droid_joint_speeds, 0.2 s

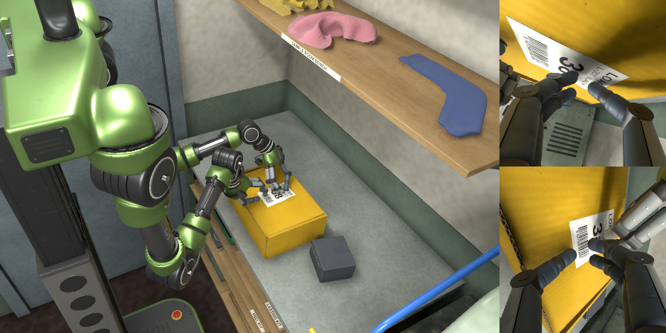R joints -40 2 111 -5 -106 37, 488 26 1000, 74 2 -67, 67 2 74, 14, tips 0 -16 145, 12 15 146, -12 15 146. L joints -7 9 96 19 -63 -139, 582 27 993, 1 -70 -71, 94 25 -23, 13, tips 0 15 145, 12 -15 147, -12 -15 147. Torso joints 737. Base. Camera 17 -794 1975, 35 66 -67, 90 -45 2

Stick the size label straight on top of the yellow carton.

[-0.02, -0.02, 0.03, 0.00, -0.01, 0.02, 0.88, 0.000, 0.000, 0.000, 0.000, 0.000, 0.000, 0.000, 0.000, 0.000, 0.00, 0.00, 0.00, 0.00, 0.00, 0.00, 0.81, 0.000, 0.000, 0.000, 0.000, 0.000, 0.000, 0.000, 0.000, 0.000, 0.000, 0.000, 0.000, 0.00]
